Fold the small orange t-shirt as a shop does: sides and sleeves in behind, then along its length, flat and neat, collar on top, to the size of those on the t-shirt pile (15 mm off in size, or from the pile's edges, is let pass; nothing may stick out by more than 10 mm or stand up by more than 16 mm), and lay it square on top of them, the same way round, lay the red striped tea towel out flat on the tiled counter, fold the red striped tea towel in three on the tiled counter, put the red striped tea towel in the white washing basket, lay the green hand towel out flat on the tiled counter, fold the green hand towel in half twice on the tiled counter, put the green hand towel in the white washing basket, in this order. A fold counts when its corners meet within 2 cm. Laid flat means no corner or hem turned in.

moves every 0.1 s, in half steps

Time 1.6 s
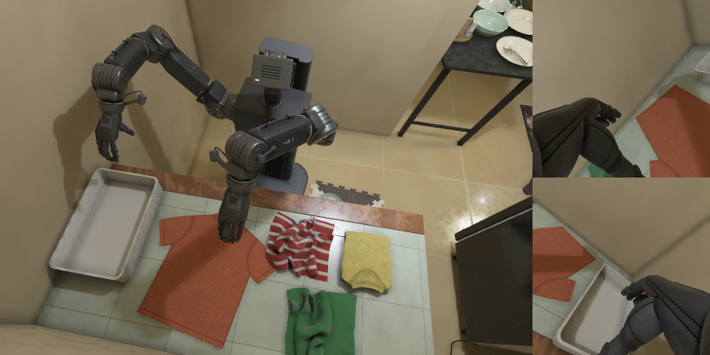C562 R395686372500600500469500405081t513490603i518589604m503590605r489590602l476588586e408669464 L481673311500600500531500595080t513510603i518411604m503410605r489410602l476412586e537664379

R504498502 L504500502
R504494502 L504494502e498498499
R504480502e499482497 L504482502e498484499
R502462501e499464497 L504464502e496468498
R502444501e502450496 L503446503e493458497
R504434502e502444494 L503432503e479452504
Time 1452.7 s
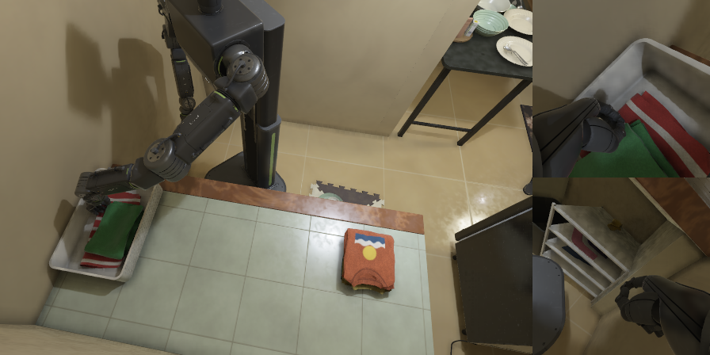C562 R407816469500600500479500402000t528566579i524592602m504534554r491531550l481531546e407706525 L364749349534594494593466485005t519444592i518426606m504426605r490426603l475422591e438668350

hold
hold
hold
Lt499497498
Lt496507505
hold
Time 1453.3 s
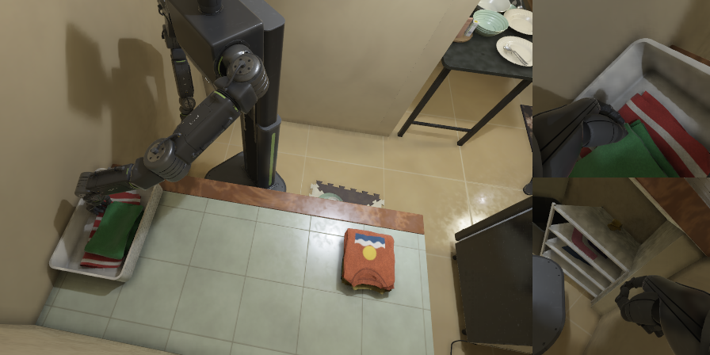C562 R407816469500600500479500402000t528566579i524592602m504534554r491531550l481531546e407706525 L364749349534594494593466485007t517446594i518426606m504426605r490426603l475422591e438668350

hold
Lt498504503
hold
Lt500502501
Lt503502501
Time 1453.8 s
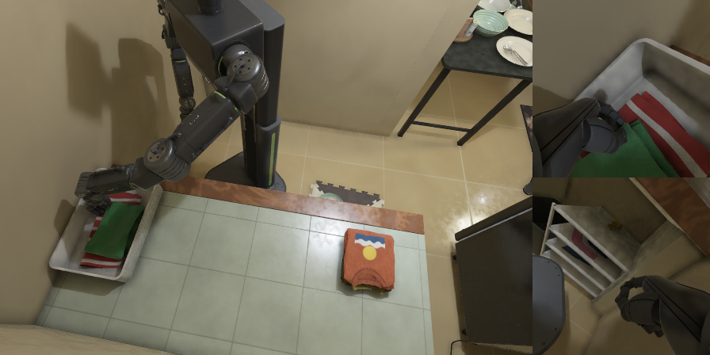C562 R407816469500600500479500402000t528566579i524592602m504534554r491531550l481531546e407706525 L364749349534594494593466485013t515452598i518426606m504426605r490426603l475422591e438668350

hold
hold
L503500499501500503500
L504502500501500507500
L504504500502500512500
L504506500503500514500
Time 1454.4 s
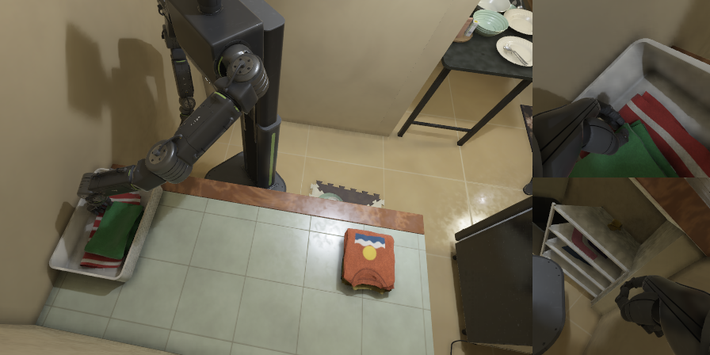C562 R407816469500600500479500402000t528566579i524592602m504534554r491531550l481531546e407706525 L364749349530595495594470485014t517453599i518426606m504426605r490426603l475422591e439668349

L507506499504500517500
L507506499503500519500
L507504499503500519500
L507504499503500519500
L508502501505500519500e521500481
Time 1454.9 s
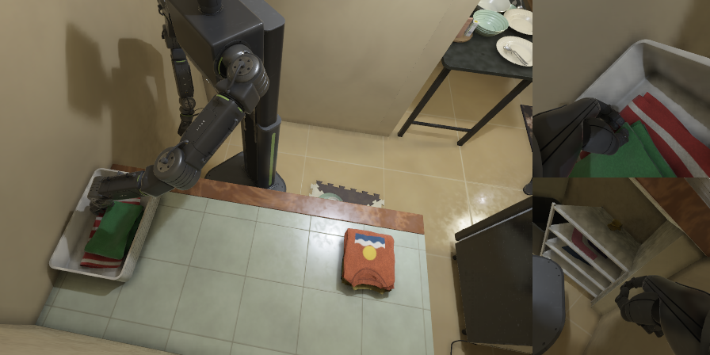C562 R407816469500600500479500402000t528566579i524592602m504534554r491531550l481531546e407706525 L364751349517598497597483484014t517453599i518426606m504426605r490426603l475422591e445669344

L509502499503502519500e525500482
L511500500504500517500
L515500500502500512500
L514500502503500508500
L513500501
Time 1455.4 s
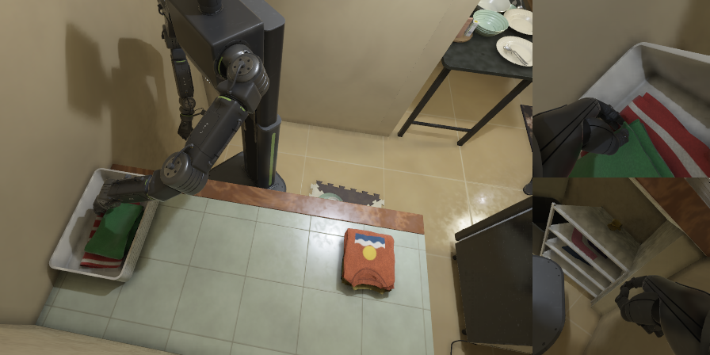C562 R407816469500600500479500402000t528566579i524592602m504534554r491531550l481531546e407706525 L366751349507600499598492484014t517453599i518426606m504426605r490426603l475422591e450669341

L508498501501500503500
hold
L502498501
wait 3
L504496502
hold
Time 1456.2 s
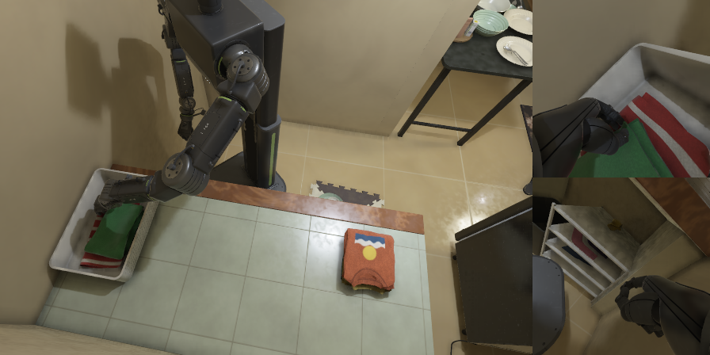C562 R407816469500600500479500402000t528566579i524592602m504534554r491531550l481531546e407706525 L366751349507600499598493484014t517453599i518426606m504426605r490426603l475422591e451669340

L506494501
hold
hold
hold
Li500502500m500502500
Li500514500m500506500
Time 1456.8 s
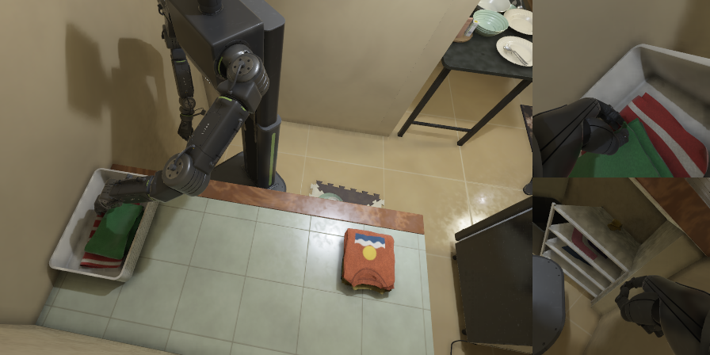C562 R407816469500600500479500402000t528566579i524592602m504534554r491531550l481531546e407706525 L367751349507600499598493484014t517453599i518427606m504426605r490426603l475422591e451668339

L502498501i501510501m500506500
Li501509501
Li500509500
Li499511499
Li499511499
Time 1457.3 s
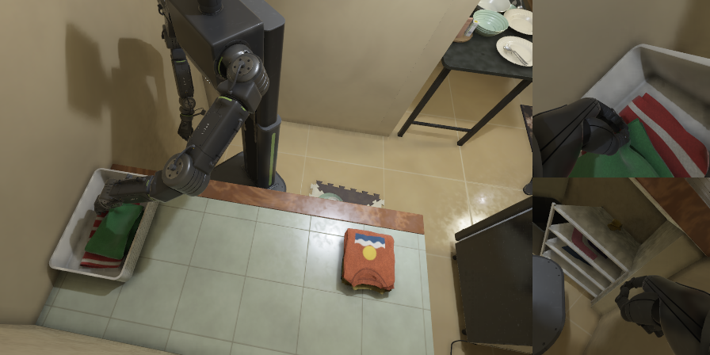C562 R407816469500600500479500402000t528566579i524592602m504534554r491531550l481531546e407706525 L367751349507600499598493484005t517454599i518442607m504432605r490426603l475422591e451668339

hold
hold
Li500506498
hold
hold
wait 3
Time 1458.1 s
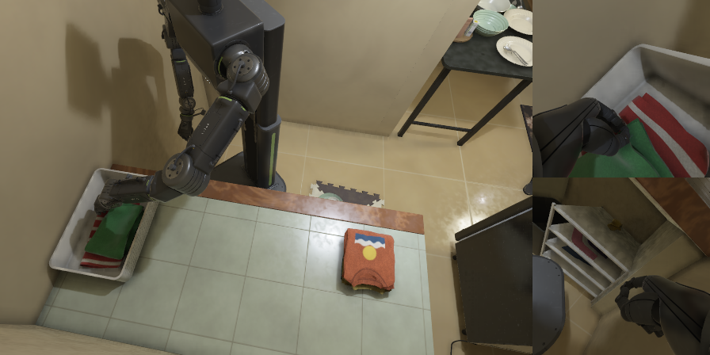C562 R407816469500600500479500402000t528566579i524592602m504534554r491531550l481531546e407706525 L367751349507600499598493484004t517456600i518446606m504432605r490426603l475422591e451668340

hold
L502498501
L499498502
L497498503
L495498502
L492498503
L492498503
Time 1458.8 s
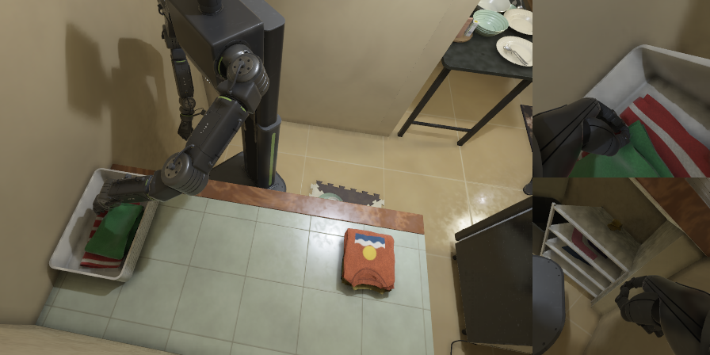C562 R407816469500600500479500402000t528566579i524592602m504534554r491531550l481531546e407706525 L366750349507600499598493484004t517456600i518446606m504432605r490426603l475422591e450669340

L493500501
L495500502
L495502502
L495502502
L497504503
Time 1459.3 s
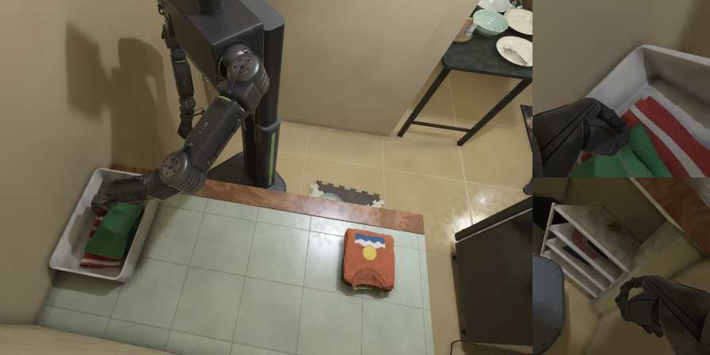C562 R407816469500600500479500402000t528566579i524592602m504534554r491531550l481531546e407706525 L364751349507600499598493484004t517456600i518446606m504432605r490426603l475422591e449670342

L499502502
hold
hold
hold
L503498499500504500500
L501500498500510500500
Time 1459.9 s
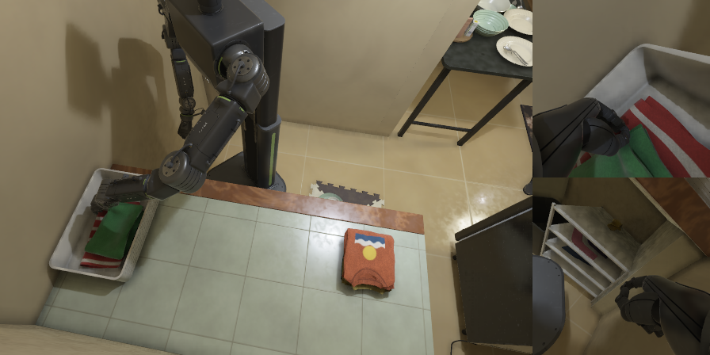C562 R407816469500600500479500402000t528566579i524592602m504534554r491531550l481531546e407706525 L363751349507600499598493483004t517456600i518446606m504432605r490426603l475422591e448670342

L501500498500514500500
L501502498499516502500
L501502498499516502500
L503502497500516500500
hold
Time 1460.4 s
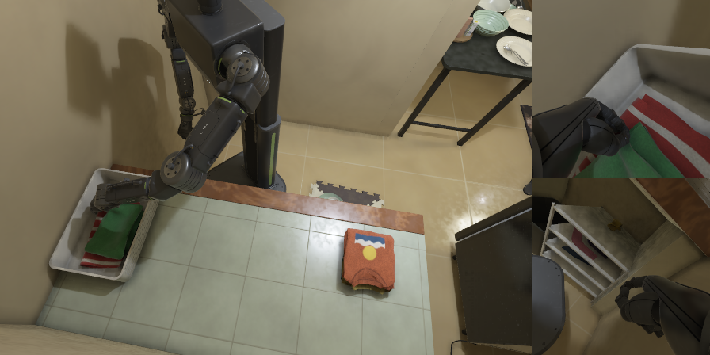C562 R407816469500600500479500402000t528566579i524592602m504534554r491531550l481531546e407706525 L363752349506600498596493472004t517456600i518446606m504432605r490426603l475422591e448673344

hold
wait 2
L502498501t499500500
Lt497517505
Lt497520505
hold
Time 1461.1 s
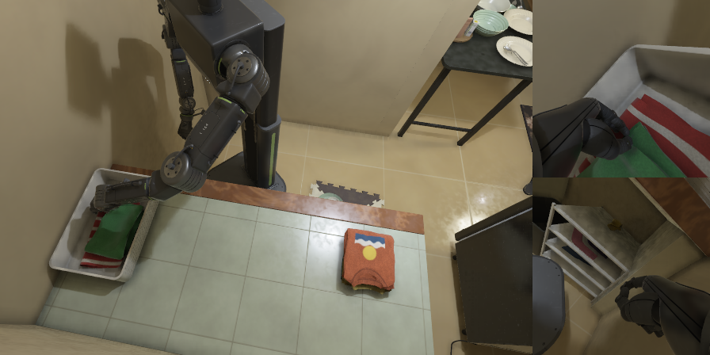C562 R407816469500600500479500402000t528566579i524592602m504534554r491531550l481531546e407706525 L363752349507600498595493470014t515468604i518449605m504432605r490426603l475422591e448673344

Lt499508501
hold
hold
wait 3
Lt499506500
Lt497519500
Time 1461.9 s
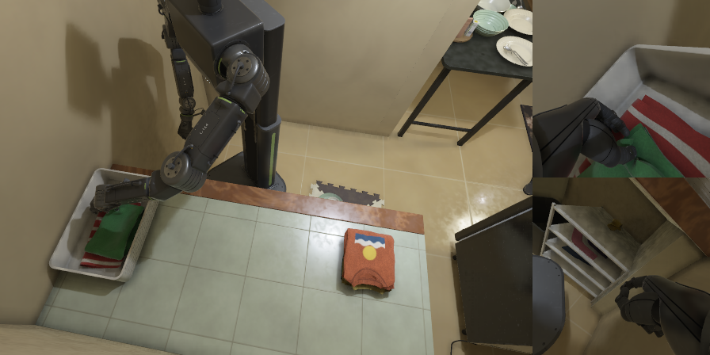C562 R407816469500600500479500402000t528566579i524592602m504534554r491531550l481531546e407706525 L363752349507600498595493470025t514478605i518450605m504432605r490426603l475422591e448673344

Lt497519500
hold
Lt499506499
hold
hold
hold
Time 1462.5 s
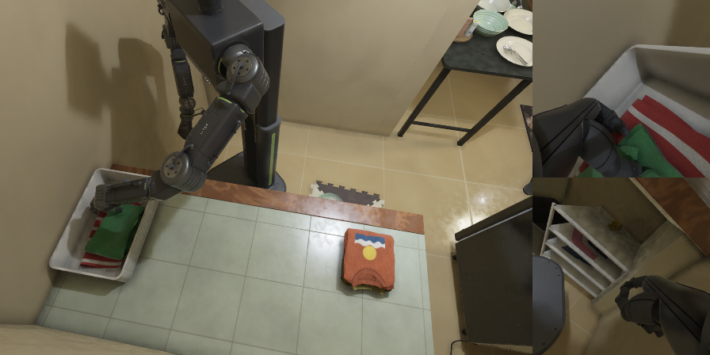C562 R407816469500600500479500402000t528566579i524592602m504534554r491531550l481531546e407706525 L363752349507600498595493470042t511495604i518450605m504432605r490426603l475422591e448673344

hold
Lt502485500i500492500
Lt502478501
Lt502479500i500491500
Lt502486500i500489501
Li500488500
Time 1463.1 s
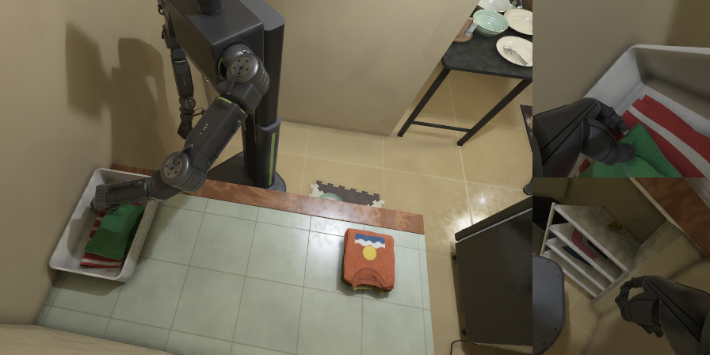C562 R407816469500600500479500402000t528566579i524592602m504534554r491531550l481531546e407706525 L363752349507600498595493470026t514475605i518440605m504432605r490426603l475422591e448673344

Li500492500
hold
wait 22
L501498503
L498498504
L498498506
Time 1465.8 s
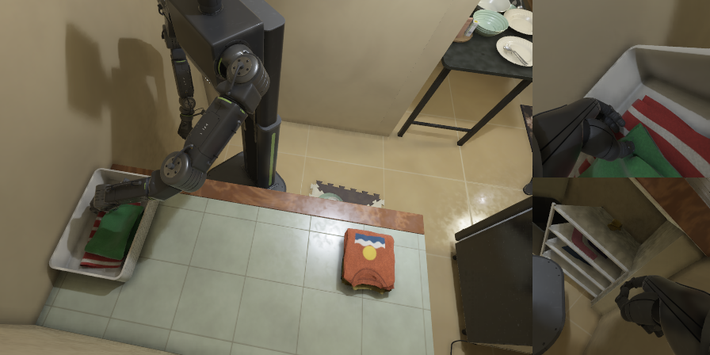C562 R407816469500600500479500402000t528566579i524592602m504534554r491531550l481531546e407706525 L363752349507600498595493470026t515470605i518431606m504432605r490426603l475422591e448673344

L498498506
L499498506
L499498508
L499498508
L499496508
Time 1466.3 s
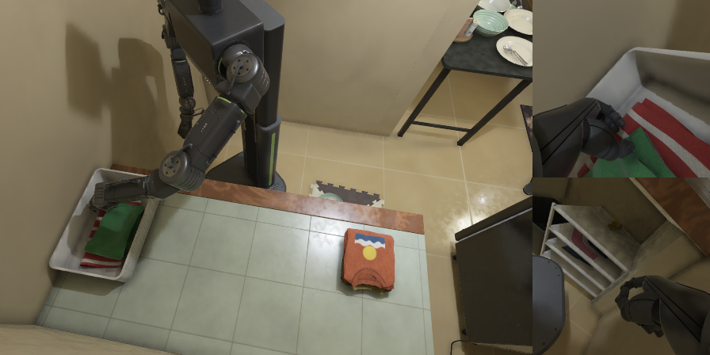C562 R407816469500600500479500402000t528566579i524592602m504534554r491531550l481531546e407706525 L362752350507600498595493470026t515470605i518431606m504432605r490426603l475422591e447673345

L499496508
hold
L500498504
hold
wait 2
L503496503
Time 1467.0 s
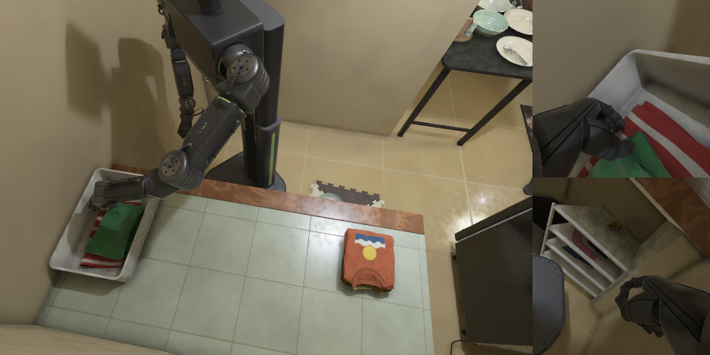C562 R407816469500600500479500402000t528566579i524592602m504534554r491531550l481531546e407706525 L361752351507600498595493470026t515470605i518431606m504432605r490426603l475422591e447673345

L503494508
L504490511
L504488511
L503486508
L504484506
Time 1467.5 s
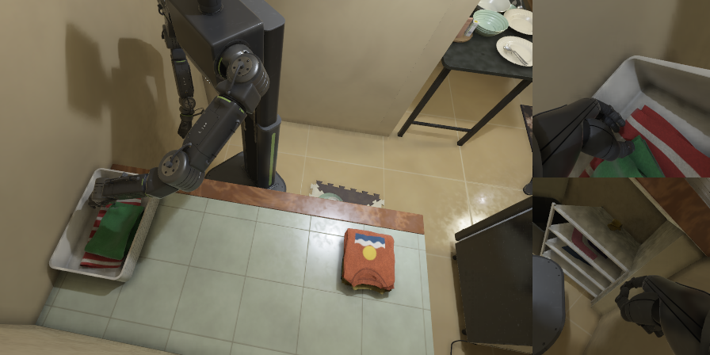C562 R407816469500600500479500402000t528566579i524592602m504534554r491531550l481531546e407706525 L362750353506600498595493470026t515470605i518431606m504432605r490426603l475422591e447672344

L504484502e499482493
L504482502e499482493
L502482501
L504482502
L504484502
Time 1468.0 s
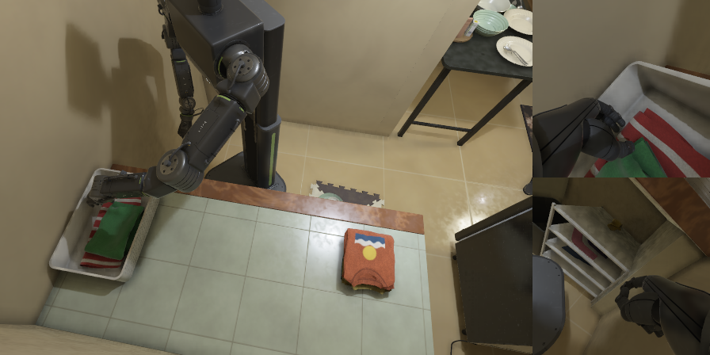C562 R407816469500600500479500402000t528566579i524592602m504534554r491531550l481531546e407706525 L362746353507600498595493470026t515470605i518431606m504432605r490426603l475422591e447668342

L502486501
L502490501
hold
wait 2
L503498499
L502498496
